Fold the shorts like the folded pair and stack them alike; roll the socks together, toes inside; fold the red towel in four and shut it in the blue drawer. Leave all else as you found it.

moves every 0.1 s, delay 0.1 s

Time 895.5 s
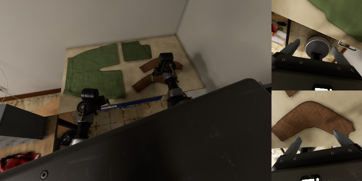C563 R545690371500600500594500535110e553639294 L436696313500600500594500535110e435643235 E479562

hold
E507499
E526495
E554489
E586483
E614478
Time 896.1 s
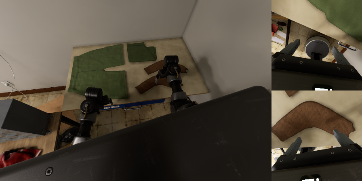C562 R558690366500600500596500526110e559639288 L444697318500600500596500526110e436643240 E484562

E637474
E653471
E662469
E661469
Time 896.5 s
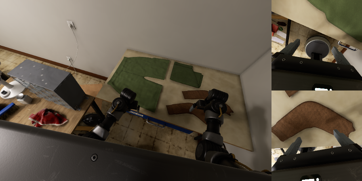C556 R619692314500600500596500473110e580641247 L496699332500600500596500473110e450645269 E515556

E652471
E634474
E610479
E580484
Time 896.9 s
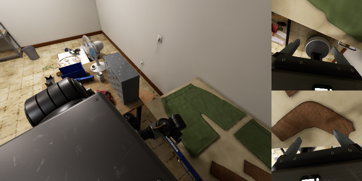C548 R645695210500600500553500415110e571644186 L565702305500600500553500415110e489649289 E557547

E547491
hold
hold
hold
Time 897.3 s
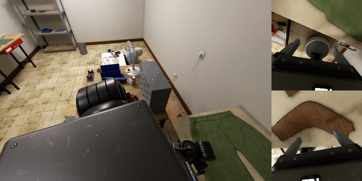C546 R638696179500600500534500406110e560645171 L579703289500600500534500406110e502649290 E569545

hold
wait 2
E502498
E515481
E536455
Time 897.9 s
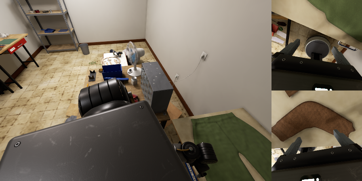C545 R636697175500600500532500405110e559645170 L581703287500600500532500405110e503650289 E571544

E555431
E560424
E547442
hold
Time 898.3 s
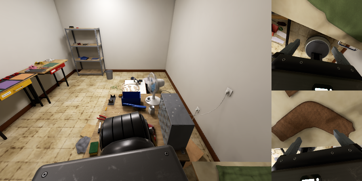C530 R623703147500600500512500401110e546651157 L591709267500600500512500401110e516656286 E582529

hold
hold
hold
hold
hold
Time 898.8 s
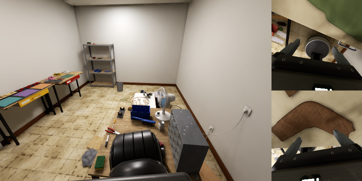C526 R618704139500600500506500400110e541653154 L593711261500600500506500400110e519658284 E586525

hold
E494500
E480500
E460501
E438502
E415502
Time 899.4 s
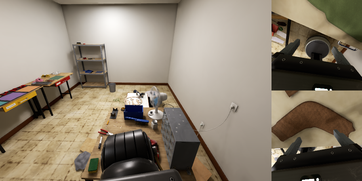C526 R626704152500600500516500401110e548653159 L589711271500600500516500401110e513658286 E580525

E394503
E374504
E356504
E342505
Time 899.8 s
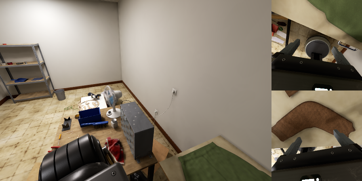C527 R645704217500600500558500419110e573653189 L560710307500600500558500419110e485657287 E554526

E330505
E321505
E315505
E314505
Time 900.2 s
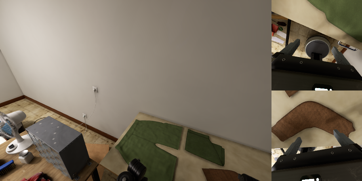C528 R613704319500600500598500479110e578652249 L490710328500600500598500479110e447657263 E512527

E315505
E321505
E330505
E341505
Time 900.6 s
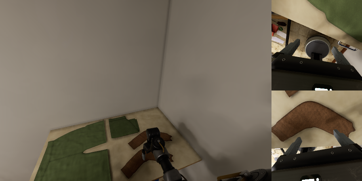C529 R512703374500600500583500555110e537652300 L419709292500600500583500555110e436656216 E466528

E355505
E373504
E392503
E413502
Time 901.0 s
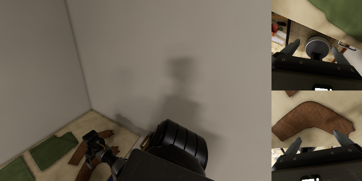C530 R424703355500600500536500593110e487651310 L395709234500600500536500593110e453656182 E431530

E436502
E461501
hold
hold
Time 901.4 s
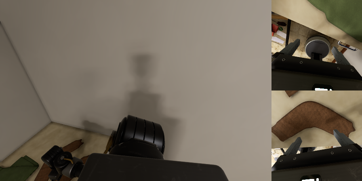C531 R391702330500600500509500600110e465651304 L397709206500600500509500600110e467656172 E415530

hold
hold
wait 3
E509503
E530510
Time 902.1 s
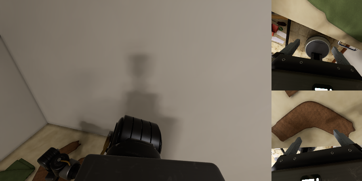C531 R391702329500600500508500600110e464651304 L397709205500600500508500600110e467656172 E414530

E560519
E593529
E621537
E642544
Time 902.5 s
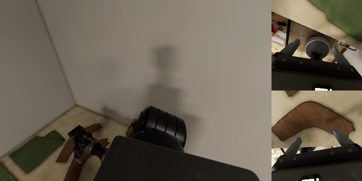C536 R422700354500600500535500594110e486649310 L395707233500600500535500594110e454654182 E430535

E655548
E657549
E649546
E632541
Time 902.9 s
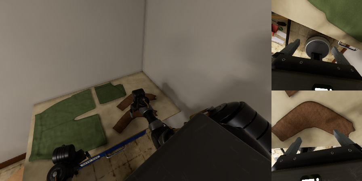C547 R516696375500600500585500553110e539644301 L420702295500600500585500553110e436649219 E467547

E606533
E574523
hold
hold
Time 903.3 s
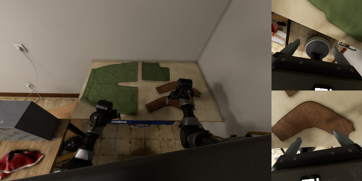C555 R577693354500600500599500512110e566641277 L457699323500600500599500512110e438646247 E493554

hold
hold
hold
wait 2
B502500500
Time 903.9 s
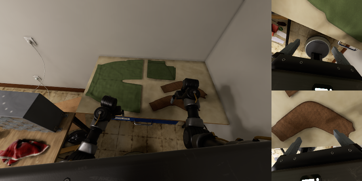C556 R582692351500600500600500508110e568641275 L460699325500600500600500508110e439646250 E495555

B511500500
B525500500
B539500500
B550500500
